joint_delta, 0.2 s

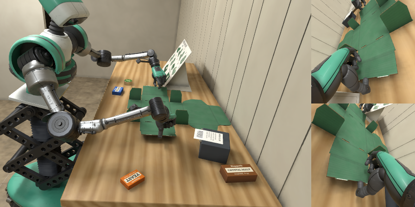R joints 49 41 -20 83 84 -80 -61, 591 -248 32, 14 10 -99, 29 95 14, 33, tips 15 13 108, 16 78 108, 6 43 74, -10 40 66, -22 39 60. L joints 50 47 -25 86 88 -76 -59, 583 246 32, 14 -9 -99, -31 94 -13, 33, tips 14 -13 109, 16 -78 107, 6 -44 74, -10 -40 66, -21 -39 60. Torso joints 168. Base. Camera 489 -1100 589, 6 90 -44, 100 -2 9

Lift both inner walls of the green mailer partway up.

R515492492521495494537493t503507497i500501500m500500500l500500500 L520493488517496497536493t503493496i500500500m500500500l501500500 B500500500
